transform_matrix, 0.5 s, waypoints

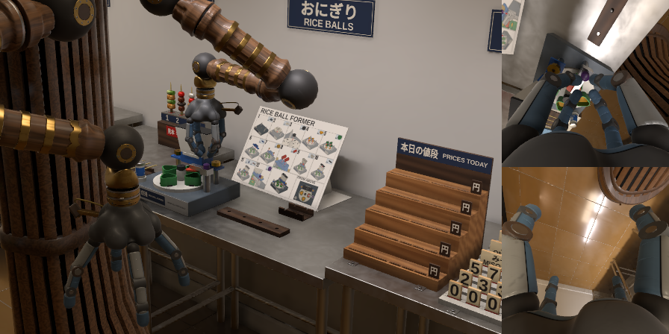R 301 -444 241, 0 0 -100, 77 64 0, 195, tips 0 -110 179, 109 0 179, 0 109 179, -109 0 179. L 93 524 205, 0 0 -100, 77 -64 0, 28, tips 0 24 180, 22 0 179, 0 -24 179, -23 0 179. Base. Camera 858 -1475 883, -28 90 -33, 96 29 1
right matrix: -0.639 0.769 -0.004 0.301 0.769 0.639 -0.001 -0.444 0.001 -0.004 -1.000 0.241; gripper: 0.195; thumb: 0.000 -0.110 0.179; index: 0.109 0.000 0.179; middle: 0.000 0.109 0.179; ring: -0.109 0.000 0.179
left matrix: 0.637 0.771 -0.003 0.093 0.771 -0.637 -0.002 0.524 -0.003 -0.001 -1.000 0.205; gripper: 0.028; thumb: 0.000 0.024 0.180; index: 0.022 0.000 0.179; middle: 0.000 -0.024 0.179; ring: -0.023 0.000 0.179
base: 0.000 0.000 0.000

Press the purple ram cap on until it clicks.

right matrix: -0.639 0.769 -0.004 0.301 0.769 0.639 -0.002 -0.444 0.001 -0.005 -1.000 0.241
left matrix: 0.637 0.771 -0.002 0.093 0.771 -0.637 -0.003 0.525 -0.003 0.001 -1.000 0.290; gripper: 0.070; thumb: 0.000 0.044 0.179; index: 0.044 0.000 0.179; middle: 0.000 -0.044 0.179; ring: -0.045 0.000 0.179
